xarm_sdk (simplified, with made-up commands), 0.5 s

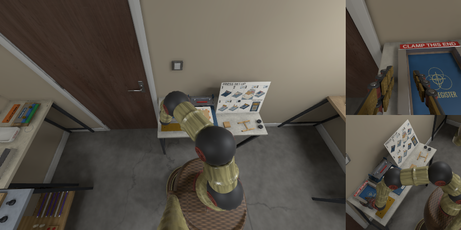R 666 293 896, 76 8 -64, 9 -100 -1, 44. Base. Camera 45 199 1895, 48 2 -87, 5 -100 0
arm.set_servo_cartesian([666.0, 293.2, 896.1, -179.2, -50.0, 4.7])
arm.set_gripper_position(282)
base.move(0.0, 0.0, 0.0)

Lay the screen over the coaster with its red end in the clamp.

arm.set_servo_cartesian([665.1, 293.2, 881.5, -179.2, -50.0, 4.6])
arm.set_gripper_position(24)
base.move(0.0, 0.1, 0.0)
